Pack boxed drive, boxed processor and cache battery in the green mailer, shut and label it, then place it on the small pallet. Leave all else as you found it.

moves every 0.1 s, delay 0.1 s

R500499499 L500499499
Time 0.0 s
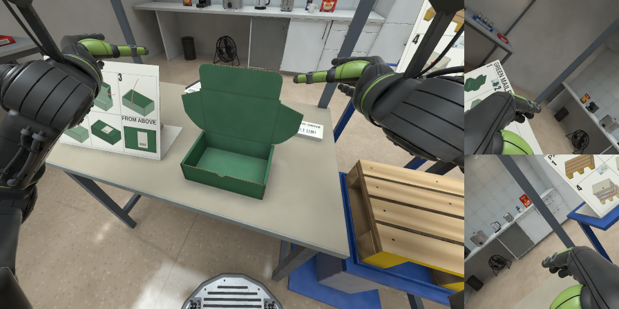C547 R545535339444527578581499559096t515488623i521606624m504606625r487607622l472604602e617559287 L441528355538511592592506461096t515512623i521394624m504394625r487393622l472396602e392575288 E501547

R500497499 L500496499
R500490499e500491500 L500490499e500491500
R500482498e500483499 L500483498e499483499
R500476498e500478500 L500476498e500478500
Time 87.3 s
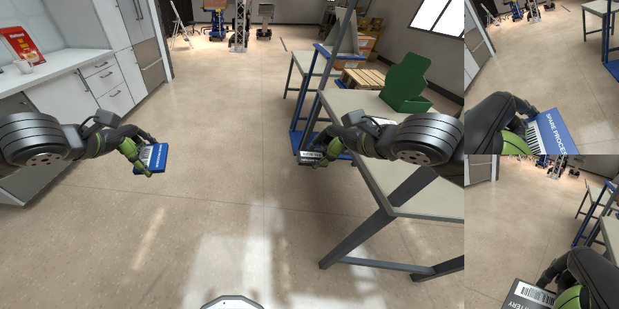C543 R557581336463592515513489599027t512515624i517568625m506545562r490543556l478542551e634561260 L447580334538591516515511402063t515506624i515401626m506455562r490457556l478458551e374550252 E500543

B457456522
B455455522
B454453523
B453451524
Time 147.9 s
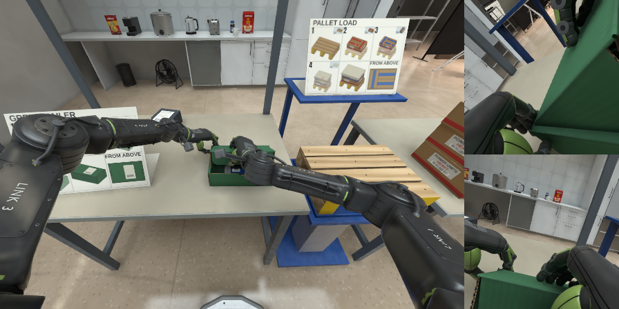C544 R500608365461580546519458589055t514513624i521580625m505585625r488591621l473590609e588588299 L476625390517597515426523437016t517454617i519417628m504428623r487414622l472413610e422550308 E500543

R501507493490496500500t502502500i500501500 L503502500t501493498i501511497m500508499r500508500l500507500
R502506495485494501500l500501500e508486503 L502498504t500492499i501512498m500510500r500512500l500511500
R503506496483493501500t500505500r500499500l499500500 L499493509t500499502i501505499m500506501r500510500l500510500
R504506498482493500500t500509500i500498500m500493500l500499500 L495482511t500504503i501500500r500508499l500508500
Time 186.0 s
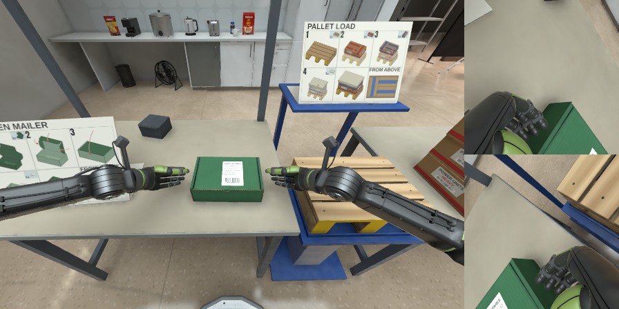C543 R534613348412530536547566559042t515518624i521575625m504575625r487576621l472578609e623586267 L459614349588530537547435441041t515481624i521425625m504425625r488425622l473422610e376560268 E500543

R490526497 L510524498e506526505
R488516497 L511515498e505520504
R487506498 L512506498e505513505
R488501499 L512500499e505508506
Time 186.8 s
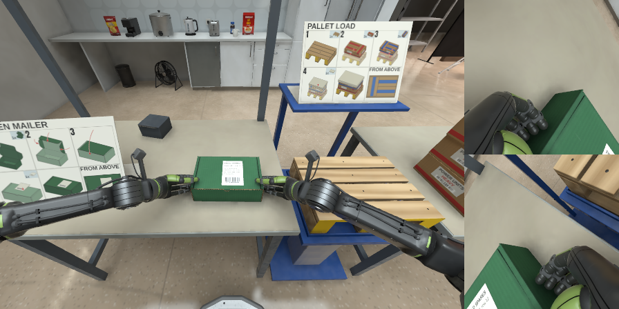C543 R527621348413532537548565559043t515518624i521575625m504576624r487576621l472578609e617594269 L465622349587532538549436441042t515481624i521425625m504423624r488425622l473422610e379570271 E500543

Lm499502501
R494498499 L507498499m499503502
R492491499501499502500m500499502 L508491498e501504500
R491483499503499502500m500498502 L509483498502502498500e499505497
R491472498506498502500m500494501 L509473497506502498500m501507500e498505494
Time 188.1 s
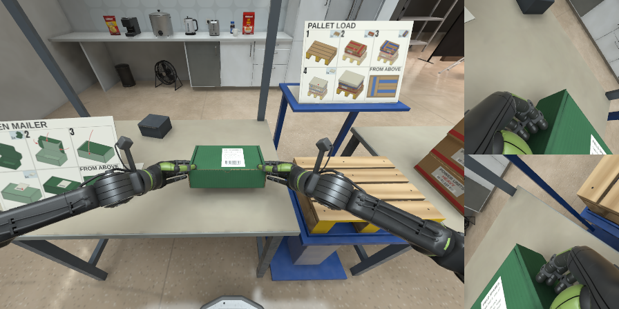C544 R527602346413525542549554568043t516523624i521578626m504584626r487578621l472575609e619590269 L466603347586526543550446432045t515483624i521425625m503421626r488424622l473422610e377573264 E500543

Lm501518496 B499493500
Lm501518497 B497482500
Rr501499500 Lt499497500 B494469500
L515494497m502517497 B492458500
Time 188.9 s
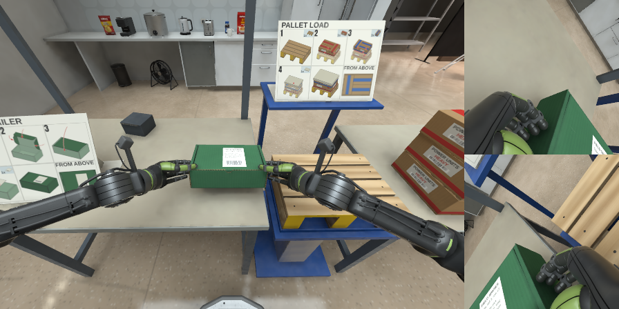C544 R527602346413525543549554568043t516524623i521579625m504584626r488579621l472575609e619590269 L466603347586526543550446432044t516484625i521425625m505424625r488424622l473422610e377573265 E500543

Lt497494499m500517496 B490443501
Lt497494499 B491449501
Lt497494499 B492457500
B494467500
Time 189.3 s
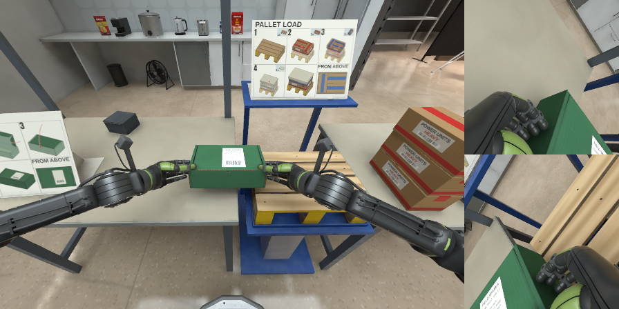C543 R527602346413525543549554568043t516524623i521578625m504584626r488579621l472575609e618590269 L465603347586526543550446432043t515483625i521425625m504424625r488424622l473422610e376573265 E500543

Lt498494499m500517496 B496480500
B499491501
Lt497494499 B500493500
B499484500
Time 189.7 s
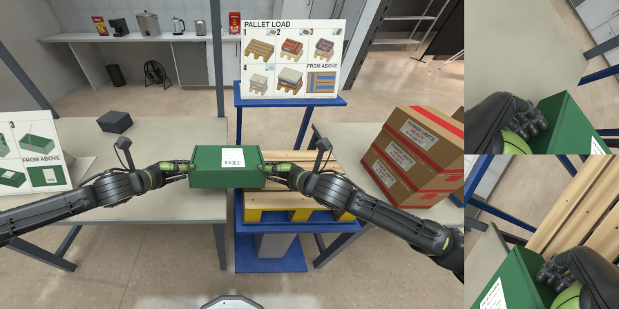C544 R527602346413526542549554568043t516524623i521578625m504585626r488579621l472575609e620590269 L466603348586526543550446432042t515482624i521425625m503424625r488424622l473422610e377573264 E500543

Lt498494499 B498471500
Rr500499500 B498459500
B497450500
B497444501
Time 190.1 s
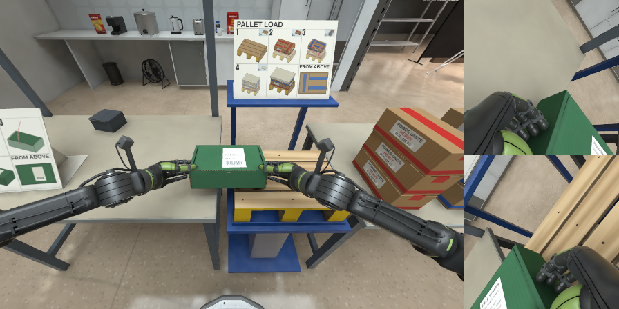C544 R528602346413525543549554568043t516524623i521578625m504585626r488579621l472575609e621590268 L467603347586526543550446432042t515481624i521425625m503424625r488424622l473422610e378574265 E500543

B497441501
B497441501
B497443500
Lm502518496 B497447500
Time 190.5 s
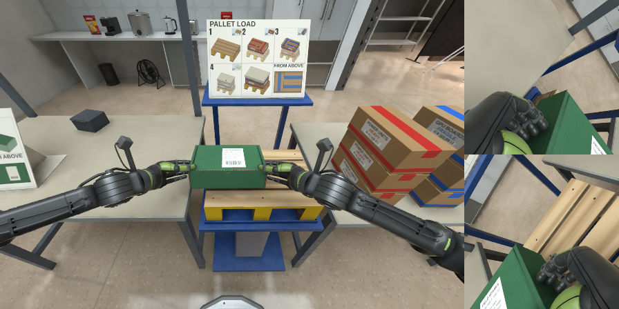C544 R527602346413525543549554568043t516524623i521578625m504585626r488579621l472575609e619590269 L466603347586526543550446432041t515481624i521425625m503424625r488424622l473422610e377573264 E500543

B497455500
B498464500
B499475500
Lm500517496 B500488501
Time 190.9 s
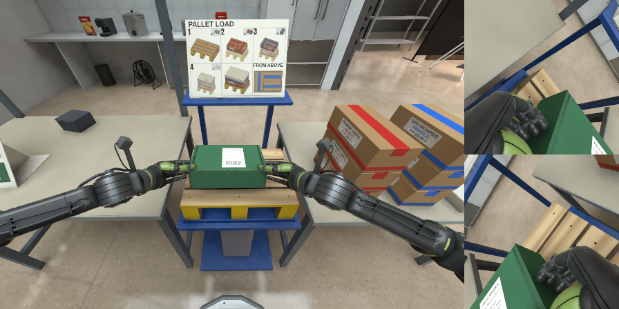C543 R526602346413525543549554568043t515524623i521578625m504585626r488579621l472575609e618590270 L465603348586526543550446432041t515481624i521425625m505425625r488424622l473422610e375573264 E500543

hold
hold
Lm500516496
Lt498495499
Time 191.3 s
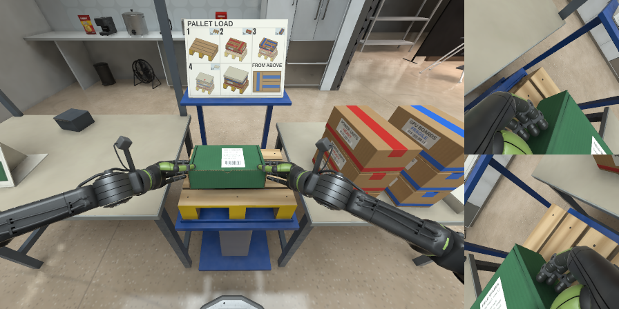C544 R527602346413525543549554568043t515524623i521578625m504584626r488579621l472575609e620590269 L466603347586526543550446432041t515481624i521425625m504425625r488424622l473422610e378573264 E500543

Lt499496500
hold
hold
Lm501515497
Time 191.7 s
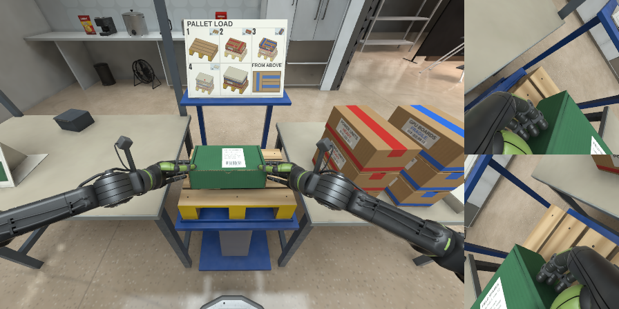C544 R527602346413525543549554568043t516524623i521579625m504585626r488579621l472575609e619590269 L466603347586526543550446432041t515481625i521425625m504426625r488424622l473422610e377573264 E500543

hold
hold
R493501499503497502500 L510500499503503498500m501515497
R495508500507497502500 L512507501507503498500e506520500
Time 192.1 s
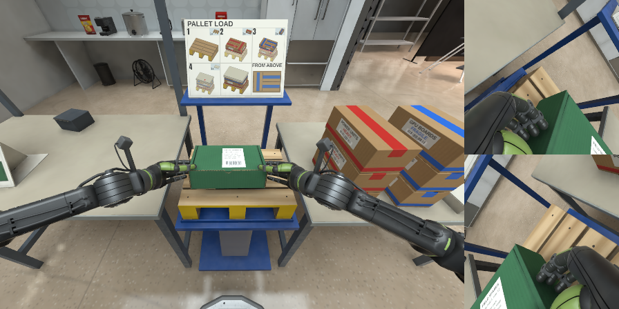C544 R527603347413525543549553569043t516524623i521579625m504585626r488579621l472575609e619590269 L466604348586526543550447431041t515481625i521425625m504425625r488424622l473422610e377574264 E500543

R496514501510498502500e494523485 L513512503510502497500e509531497
R496515501511498502500e490529481 L513513503511502497500e510533495
R495515500509497502500e488528482 L512513502510503497500m501514497e511532493
R495514500508497502500e489522485 L511513501508503497500e512531492
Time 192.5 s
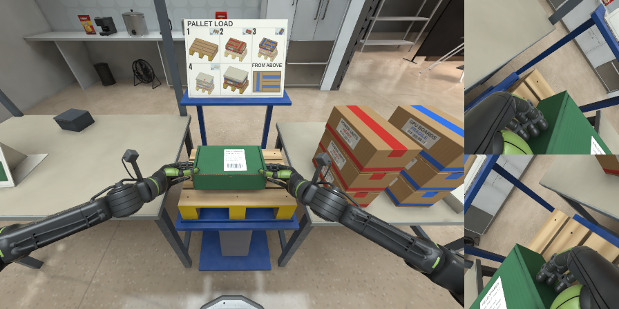C544 R529610349413519546549543576043t516524623i521579625m504585626r488579621l472575609e617600261 L467611350587520546550457425041t515481625i521425625m504425625r488424622l473422610e380586262 E500543

R494513500506497502500e490518489 L511512500506502498500e511527493
R493511499e491514492 L510509499504502498500e510521495
R492509497e492512494 L509507498e508516496
R492508497e492511495 L509507498t498497499e507514497
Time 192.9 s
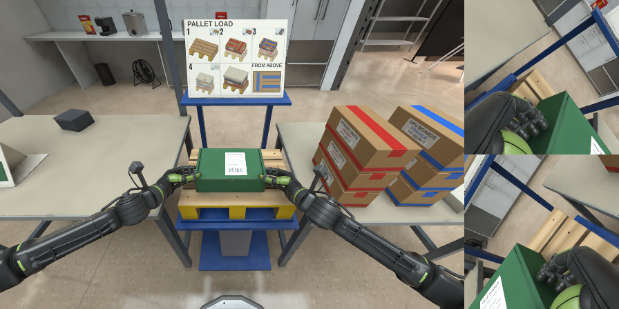C544 R529616349413516546549540578043t516524623i521579625m504584626r488578621l472575609e614606256 L468617351586518547550461423041t515481625i521425625m504425625r488424622l473422610e383594258 E500543

R492505497 L509504498
Lm501513497
hold
hold
R494502497l500501500 L509498498t498505500i500493500m501505499r500493500l500493500
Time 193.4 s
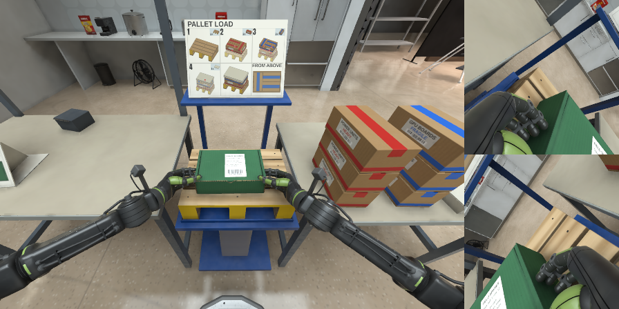C543 R529617350413516547549539578043t517524623i522578625m504584625r488578621l472575609e613607255 L468618351586518547550461423041t515481624i521425625m504426625r488424622l473422610e384596258 E500543

R496501497t498497501i499498500m500497500r500502500l500504500 L507499498t498508500i500492501m501502500r500492500l500494500e504507497
R499501498500498502500t498490501i499503500m500499500r500505500l501506500 L504498498t497509500m501500500l500494499e502506495
R504499498t498487501i499506500m499501500r500506500l501508500 L499495498t498507500i500498500m501499500e499501495
R509496498499498501500t498487500i500506500 L494492499t500503500m501498500e496497495
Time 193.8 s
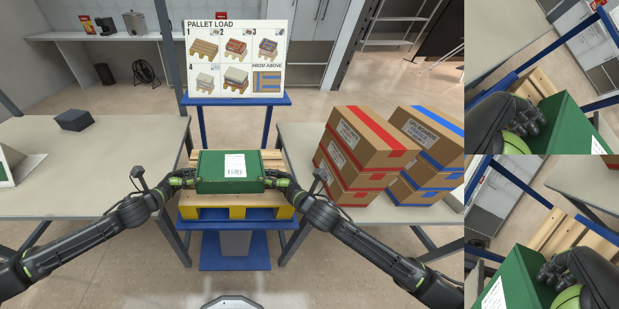C543 R530617349412515546547539579051t516516625i521581625m504584625r488583621l473582609e614607255 L467618350587517546548461422054t513490624i521417626m505425625r488417622l473415609e385597256 E500543

R512492499498499500500t498490499l500505500 L490490499499501499500t502500500m500496500e493493494
R511487498496500500500t499496499l499503500 L489486497496500499500m499494501e491488496
R510482496493500500500t500501500 L490481494493500500500m499494501e489482500
R508475491489500500500 L494474489489500500500e486473504
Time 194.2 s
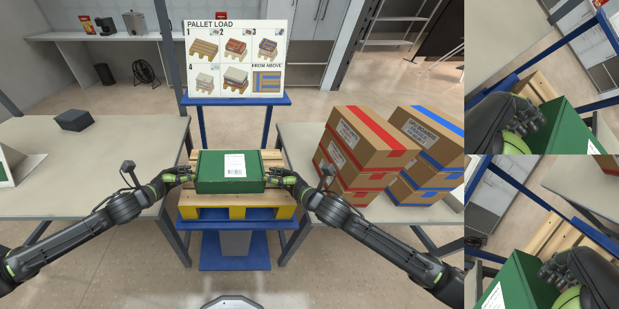C543 R534612348412518544547545576062t515508624i521584625m504584625r488584621l472587609e620599256 L463613349588518544548456424057t515490624i521417625m505419625r488417622l473414609e381592255 E500543

R506468485486500500500 L497469484486501500500
R503463481484500500500 L498465480484501500500
R502462478483500500500 L499464477482500500500
R501462478483500500500 L500465476482500500500
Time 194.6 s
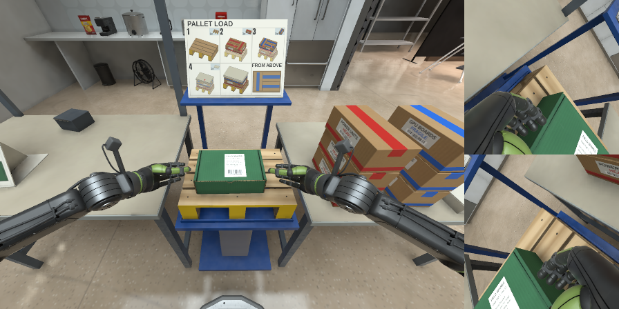C543 R536598340412528539547561564060t515510624i521584625m504584625r488585621l472587609e626585261 L462598341588527539548438437058t515490624i521417625m504417626r488417622l473414609e375578257 E500543

R500466480484500500500 L501468479485501500500
R499480488490499500500 L501480487491501500500
R499493496
hold
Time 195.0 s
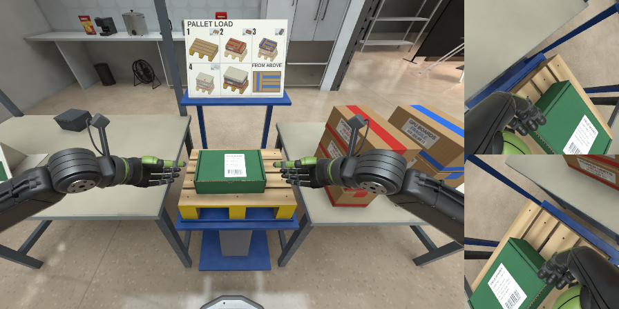C543 R536590334412534533548570554060t515510624i521584625m504584625r488585621l472587609e626580265 L462590335588533535547430447058t515490624i521417625m504417626r488417622l473414609e374573259 E500543

hold
hold
L500498499
hold
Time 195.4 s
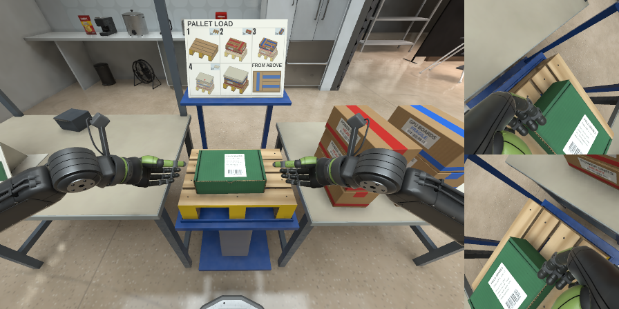C543 R536590334412534533547570554060t515510624i521584625m504584625r488585621l472587609e626580265 L462590335588533534547430447058t515490624i521417625m504417626r488417622l473414609e374573259 E500543

hold
hold
hold
hold
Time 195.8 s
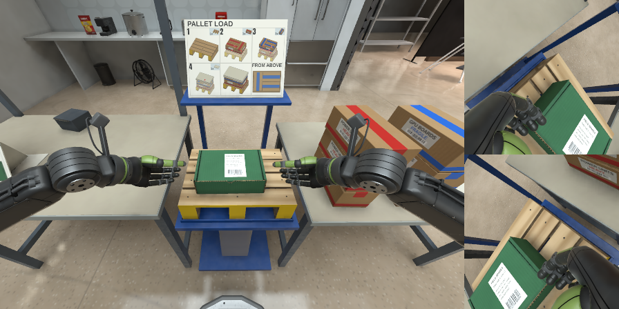C543 R536590334412534533547570554060t515510624i521584625m504584625r488585621l472587609e626580265 L462590335588533534547430447058t515490624i521417625m504417626r488417622l473414609e374573259 E500543

done
